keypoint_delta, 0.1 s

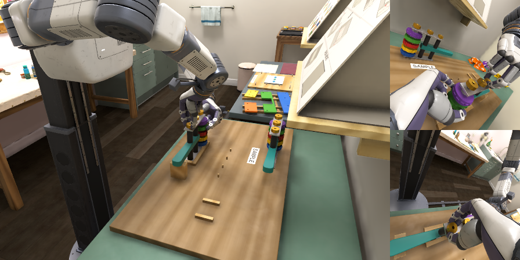R -20 406 822, 0 100 -1, -47 0 88, 19, tips 14 29 124, 24 62 126, 6 64 125, -10 40 61, -21 39 55. L 19 463 923, -54 35 -77, -82 0 57, 32, tips 15 -14 124, 15 -77 125, 6 -45 63, -10 -43 56, -22 -42 51. Base. Camera 567, 0 46 89, 100 1 0

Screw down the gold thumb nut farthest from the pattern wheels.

R499500500482500510518500490t502507498i499496498m500498499r500501498l500501498 L500501500513499491488499509t499486498i502515498m500500500r500500500l501500501 B500500500
